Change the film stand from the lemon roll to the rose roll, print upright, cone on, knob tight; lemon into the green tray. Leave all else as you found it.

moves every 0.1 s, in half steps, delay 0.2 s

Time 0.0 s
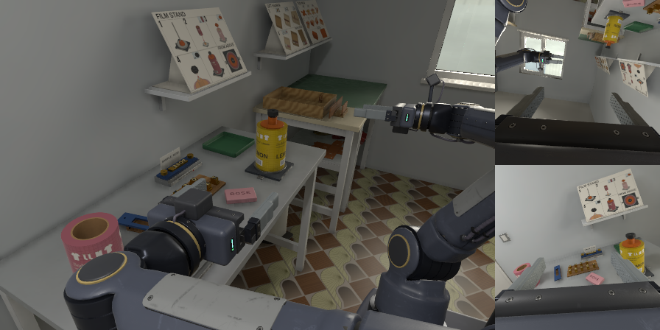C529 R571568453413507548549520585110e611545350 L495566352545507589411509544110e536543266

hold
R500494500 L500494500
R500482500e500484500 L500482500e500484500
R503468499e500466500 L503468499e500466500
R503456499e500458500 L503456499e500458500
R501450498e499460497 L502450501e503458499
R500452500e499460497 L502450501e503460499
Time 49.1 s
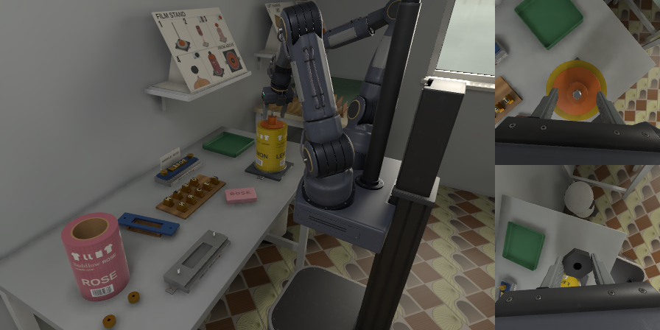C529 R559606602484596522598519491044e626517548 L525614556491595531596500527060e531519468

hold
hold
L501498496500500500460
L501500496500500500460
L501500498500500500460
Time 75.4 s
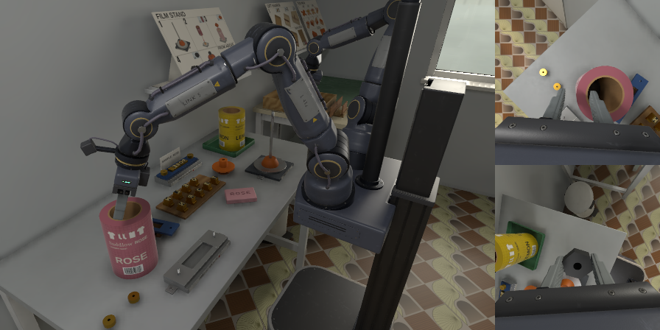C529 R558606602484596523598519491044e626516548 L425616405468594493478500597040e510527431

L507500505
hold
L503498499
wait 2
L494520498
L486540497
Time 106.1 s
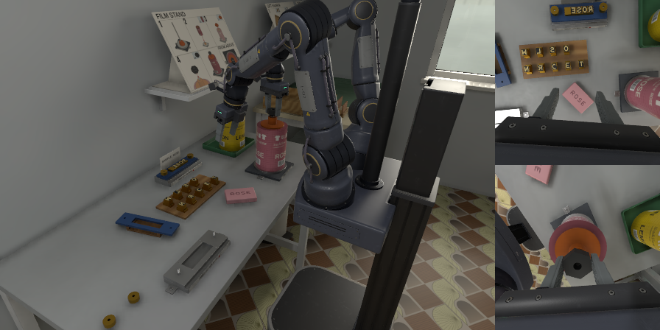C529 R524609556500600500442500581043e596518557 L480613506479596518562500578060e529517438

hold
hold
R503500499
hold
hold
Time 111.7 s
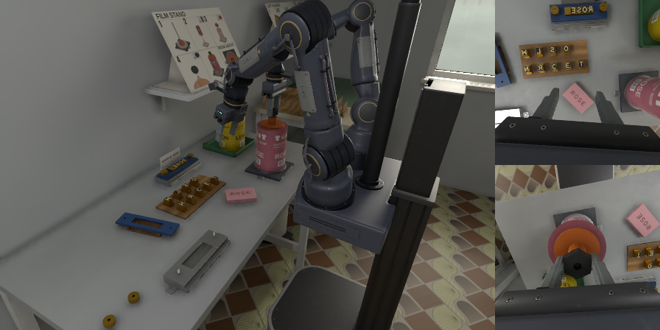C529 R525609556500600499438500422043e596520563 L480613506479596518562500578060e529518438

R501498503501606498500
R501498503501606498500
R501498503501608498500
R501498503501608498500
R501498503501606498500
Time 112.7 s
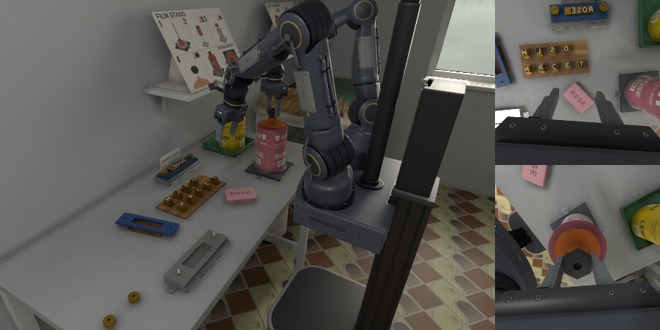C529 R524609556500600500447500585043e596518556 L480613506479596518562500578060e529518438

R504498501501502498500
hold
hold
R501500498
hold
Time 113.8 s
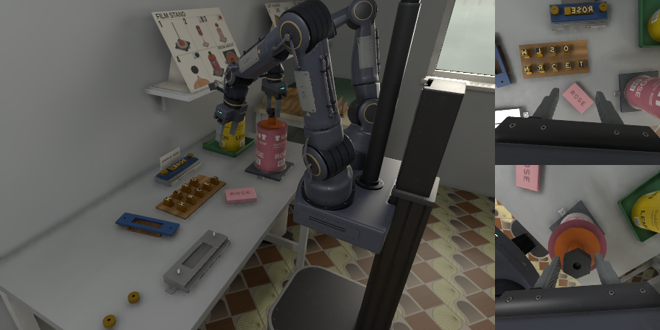C529 R524609556501600500445500583056e595518556 L480613506479596518562500578060e529518438

R503498499500390500500
R503498499500390500500
R503500499498392499500e500506522
R502500501498392499500
R502498501500392500500
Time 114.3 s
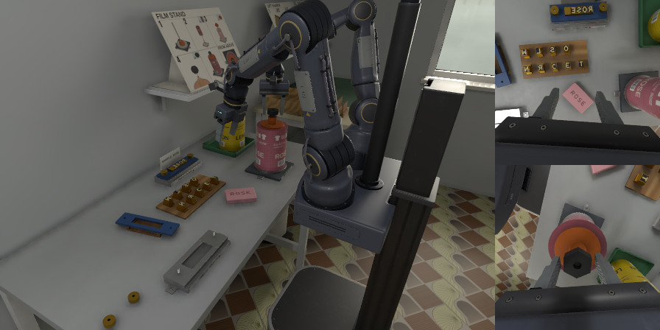C529 R524609556501600500400501494056e596519559 L480613506479596518562500578060e529518438

R501498498499392502500
R501498498498390499500
R503500499500392500500
R503500499500392500500
R503498499500392500500
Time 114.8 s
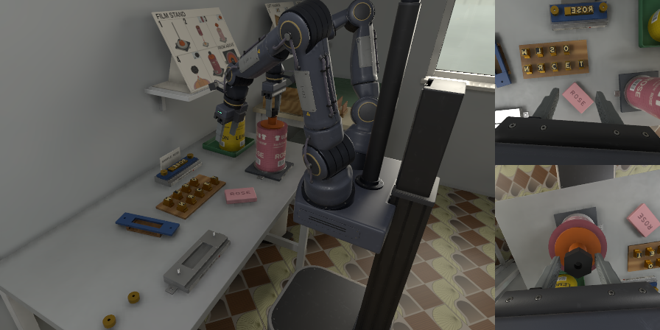C529 R524609556501600500455500411056e596520564 L480613506479596518562500578060e529517438

R501498498498390499500
R503500499498390499500
R502500501500390500500
R503498499499392502500
R501498498499390502500
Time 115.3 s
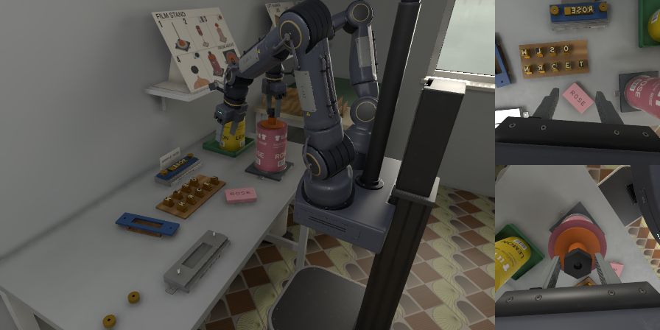C529 R524609556501600500554499416056e596522567 L480613506479596518562500578060e529517438

R503500499500388500500
R503500499500392500500
R502498501500392500500
R502498501500390500500
R501498498500394500460e497514525
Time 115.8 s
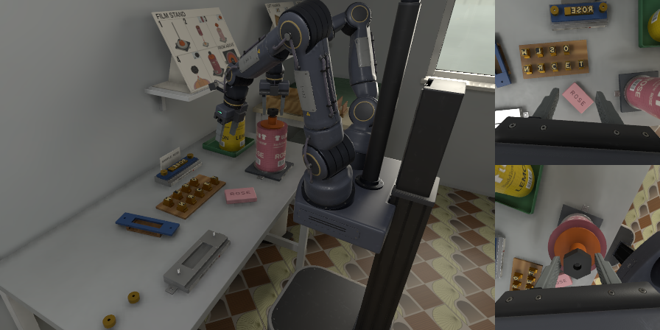C529 R524609556500600500600500503056e596524571 L480613506479596518562500578060e529517438

R501500498500412500460
R503500499498432499460
R503498499500466500500
R501498498499498502500
R503498499500546500460
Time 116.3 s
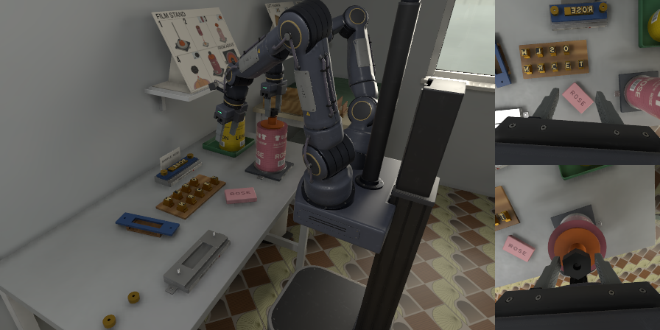C529 R524609556501600500561499579056e596527576 L480613506479596518562500578060e529517438

R503500499500588500490
R503500499502608501490
R503498499503608499490
R503498499500608500500
R503498499500610500500
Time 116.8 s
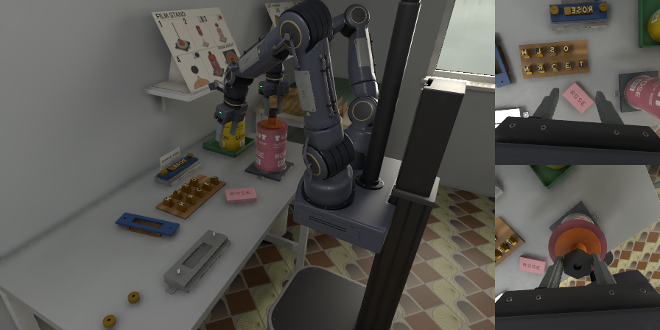C529 R524609556500600500592500540046e596525574 L480613506479596518562500578060e529517438

R503498499501608498500
R503498499501608498500
R500498500501610498500
R500498500501608498500
R500498500501608498500
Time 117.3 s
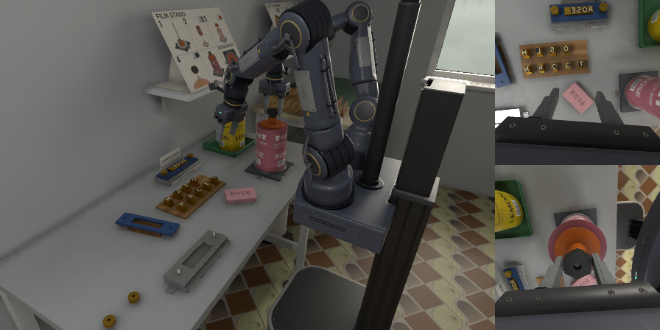C529 R525609556500600500581500441046e596522569 L480613506479596518562500578060e529517438

R500498500501610498500
R500498500500608500500
R500498500502608501500
R500498500502610501500
R499498502502610501500
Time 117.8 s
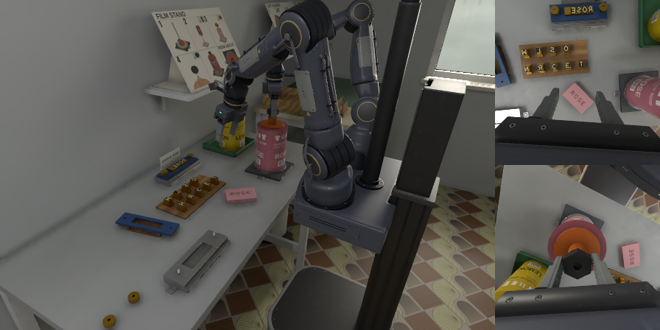C529 R525610556500600500501500400046e596521565 L480613506479596518562500578060e529517439

R501498503503610499500
R501498503503608499500
R501498503503610499500
R501498503503608499500
R501498503501610498500
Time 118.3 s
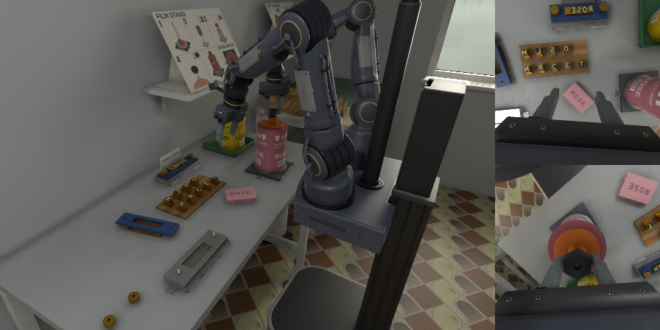C529 R524610555500600499409500458046e596519561 L480613506479596518562500578060e529517439

R501498503501608498500
R501498503501610498500
R503498503501608498500e496500494
R503498503501588498500
R504498501501566498510
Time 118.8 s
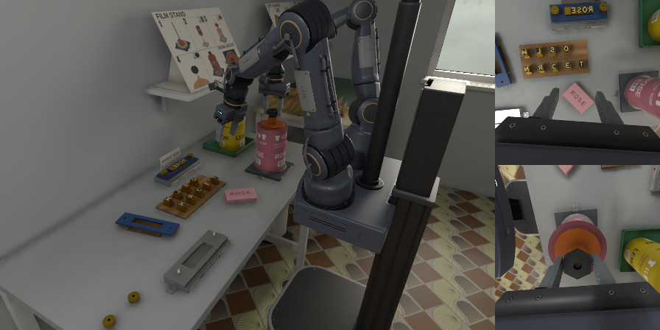C529 R524610555499600500418500557046e596518557 L480613506479596518562500578060e529517439

R504498501501538498500
hold
R502498501501502498500
hold
hold
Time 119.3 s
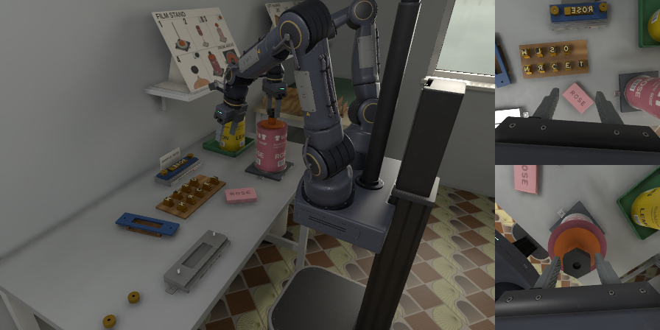C529 R524610556500600500457500590056e596518556 L480613506479596518562500578060e529517438

R503500499
hold
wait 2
R503498499500458500500
R503498499500414500500
R503498499498398499500
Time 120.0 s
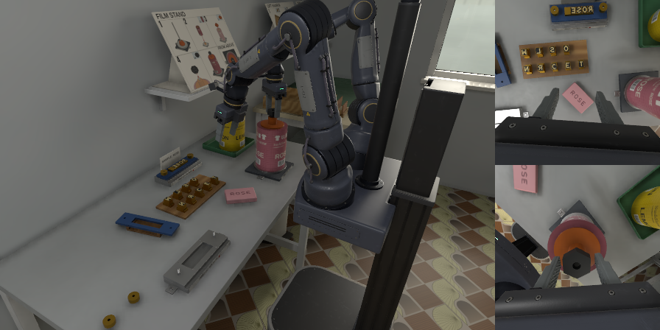C529 R524610556500600500457500590056e595518556 L480613506479596518562500578060e529517438

R501500498498398499500
R500500500500398500500
R503498499500398500500
R503498499498398499500
R503500499498396499500
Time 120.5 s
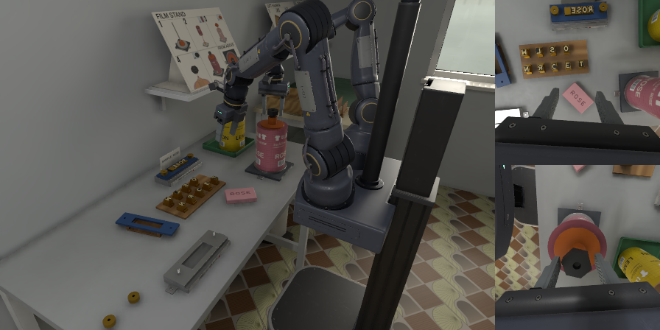C529 R524610556501600500402500522056e595519559 L480613506479596518562500578060e529517438

R503500499499400502500
R503498499499398502500
R502498501500398500500
R502500501500398500500
R501500498500398500500
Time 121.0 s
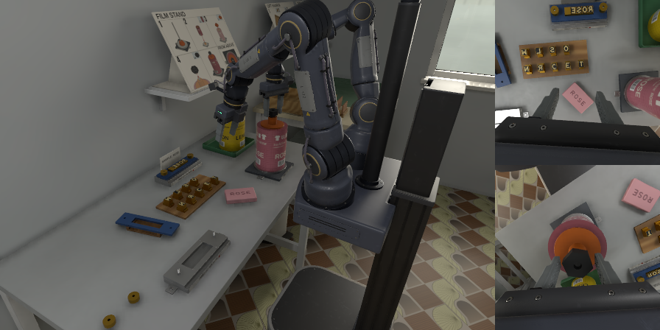C529 R524610556500600500426500432056e596520562 L480613506479596518562500578060e529517438

R501498498500396500500
R501498498500396500500
R503498499500398500500
R503498499500400500500
R503500499500400500500
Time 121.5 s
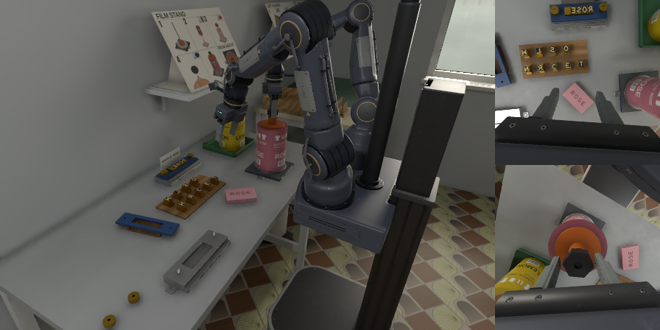C529 R524610556500600500515500401056e596521566 L480613506479596518562500578060e529517438

R503500499500398500500
R503500499498398499500
R502498501500400500500e499512521
R500498500500398500500
R503500499500398500500
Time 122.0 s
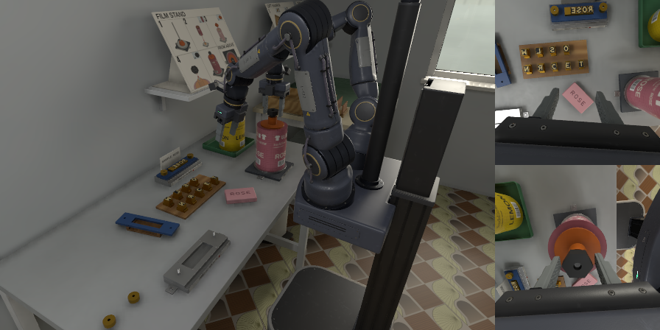C529 R525610556500600500590499456056e596523569 L480613506479596518562500578060e529517438

R503500499500398500500
R503498499500398500500
R501498498498402499460
R501498498498416499460
R503500499499436502460
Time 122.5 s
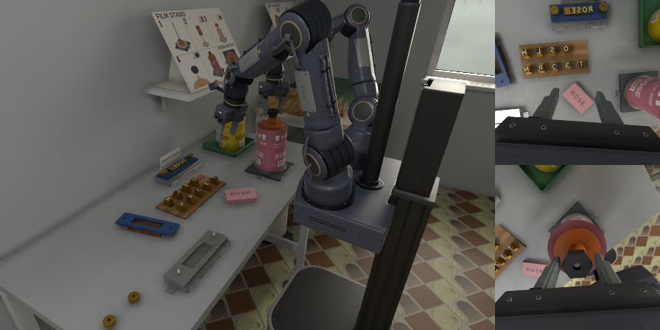C529 R525610556501600500587499549056e596525574 L480613506479596518562500578060e529517438

R503500499499466502500
R504500500500496500460
R504500500500542500490
R503500499500582500490
R503500499501600498490
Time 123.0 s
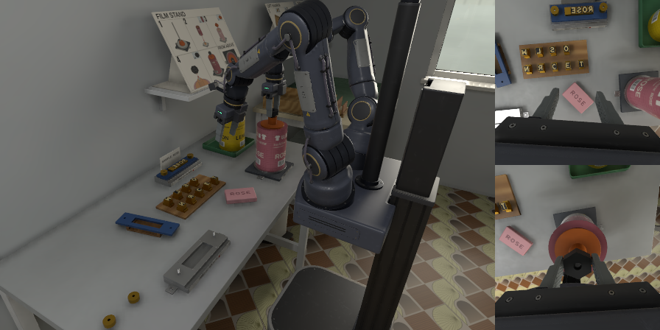C529 R524610556500600500554500584045e596527576 L480613506479596518562500578060e529517438

R503500499500606500500
R503500499502604501500
R503500499501602498500
R503500499501604498500
R503500499501602498500
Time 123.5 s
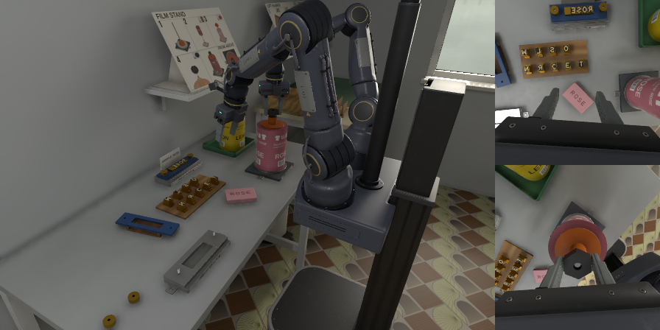C529 R524610556500600500599500511045e596524572 L480613506479596518562500578060e529517438

R503500499501600498500
R501500498501604498500
R500500500501602498500
R500500500501602498500
R500500500500604500500
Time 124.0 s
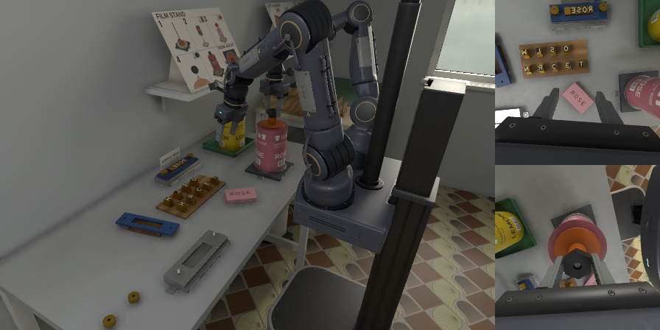C529 R525610556500600500565500424045e596522568 L480613506478596518562500578060e529518438

R500500500500602500500
R500500500500602500500
R499500502500600500500
R499500502500602500500
R499500502502604501500
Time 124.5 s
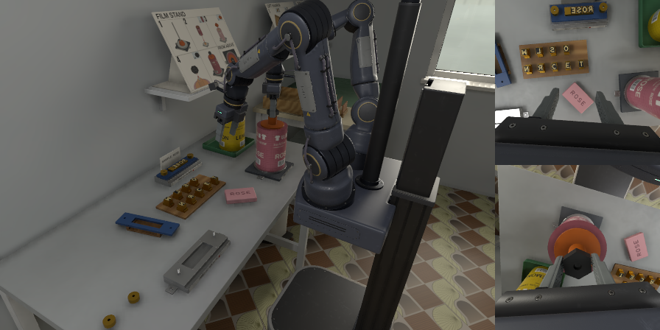C529 R525610556500600500484500401045e596520564 L480613506479596518562500578060e529518438

R499500502502600501500
R501500503502600501500
R501500503503602499500
R501500503503602499500
R501500503503602499500e498498495
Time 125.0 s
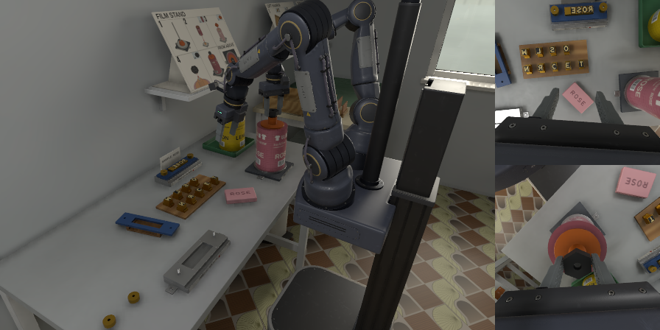C529 R525610555500600499406500466045e596519560 L480613506479596518562500578060e529518438

R501500503503602499500
R503500503503602499500
R503500503503598499500
R503500503501586498500
R503500503501566498512
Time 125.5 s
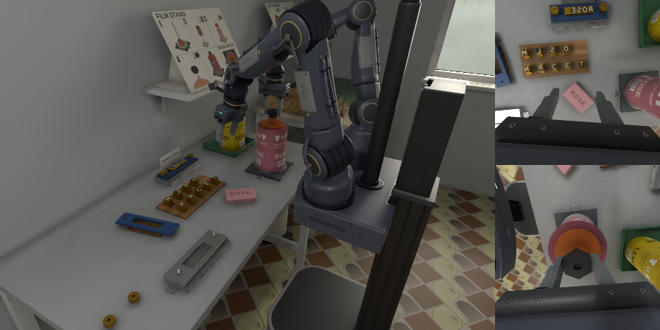C529 R524610555500600500418500558045e595518558 L480613506479596518562500578060e529518438

R504500501501536498500
R504498501501514498500
hold
hold
hold
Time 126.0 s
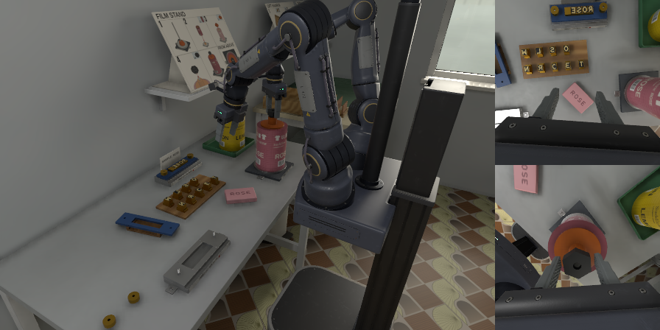C529 R524610556500600500457500590057e595518556 L480613506479596518562500578060e529518438

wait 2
R502500501500456500500
R503500499499412502500
R503500499497396501500
R501498498500396500500
R500498500500398500500
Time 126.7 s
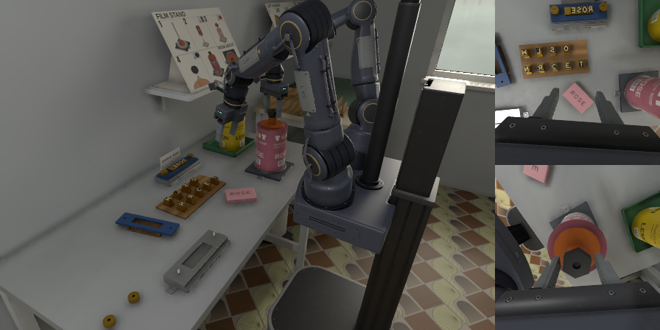C529 R524610556500600500431500572057e595518557 L480613506479596518562500578060e529517438

R503500499500396500500
R503500499500398500500
R503498499500398500500
R503498499498396499500
R503500499498396499500
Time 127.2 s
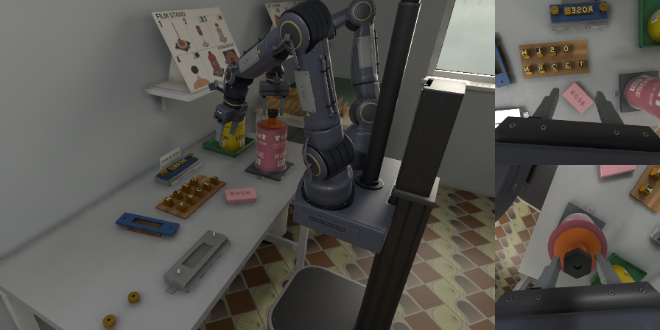C529 R524610556500600500402500482057e596519560 L480613506479596518562500578060e529517438

R500500500500394500500
R502498501500394500500
R503498499500396500500
R501498498500396500500
R501500498500398500500
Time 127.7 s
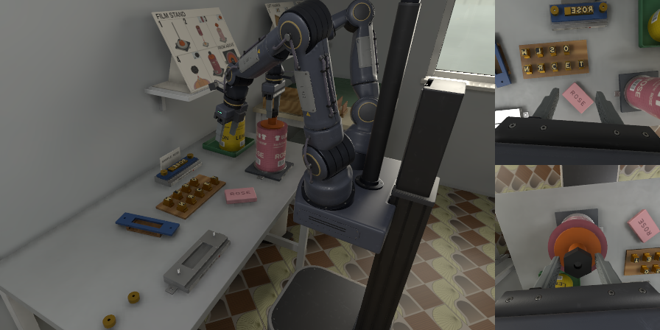C529 R524610556501600500462500408057e596520564 L480613506479596518562500578060e529517438

R503500499498396499500
R503498499498398499500
R503498499500396500500
R503500499499396502500e501510520
R503500499499396502500
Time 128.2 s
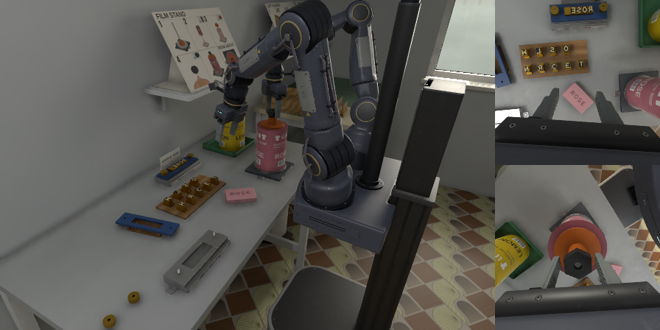C529 R524610556501600500556499417057e596522567 L480613506479596518562500578060e529517438

R502498501500396500500
R501498498500398500500
R501500498500398500500
R503500499500396500500
R503498499500398500500
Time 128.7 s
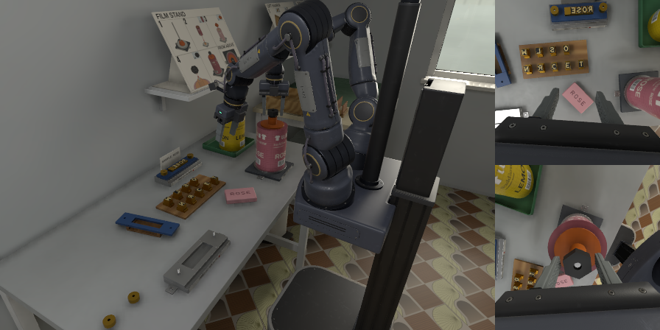C529 R524610556500600500600500501057e596524572 L480613506479596518562500578060e529518438

R501498498498400499460
R501498498498414499460
R502500501499434502460
R503500499499466502460
R504500500500490500490
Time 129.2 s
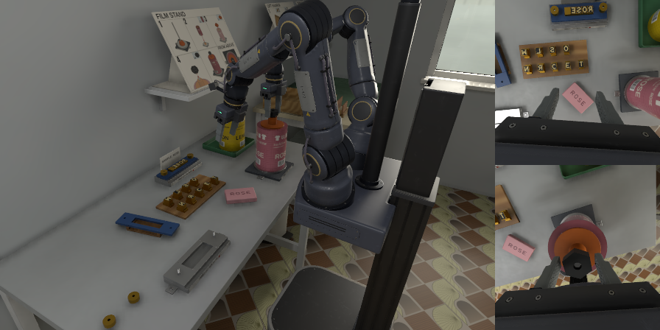C529 R524610556501600500559499581050e595527576 L480613506479596518562500578060e529518438

R504500500500502500490
R504500500500510500490
R504500500500546500500
R504500500500584500500
R504500500500600500500
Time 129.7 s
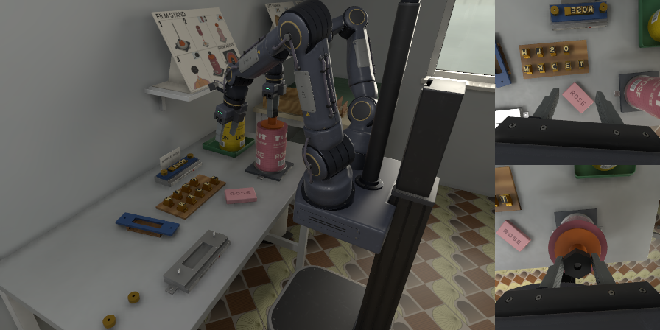C529 R524610556500600500548500588045e596527577 L480613506479596518562500578060e529518438

R503500499500604500500
R503500499500604500500
R503500499502604501500
R503500499503602499500
R503500499501602498500
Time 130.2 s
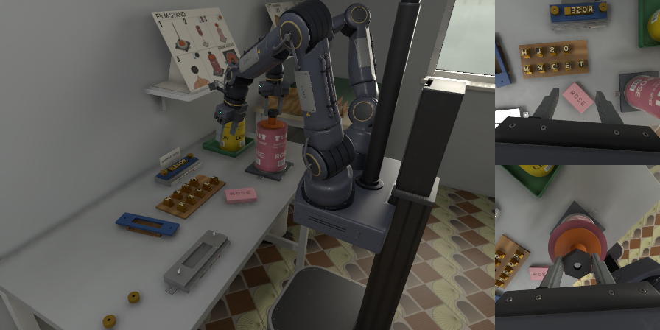C529 R524610556500600500598500518045e596524572 L480613506479596518562500578060e529518438

R501500498500600500500
R501500498500602500500
R501500498500600500500
R500500500500600500500
R500500500500602500500
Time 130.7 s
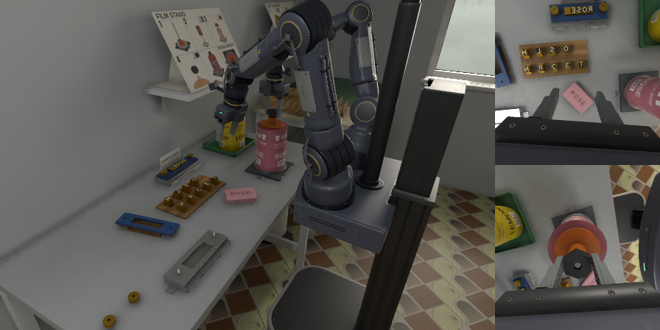C529 R525610556500600500571500429045e596522568 L481613506478596518562500578060e529518438

R500500500502602501500
R500500500503602499500
R499500502503600499500
R499500502502592501500
R499500502502578501500
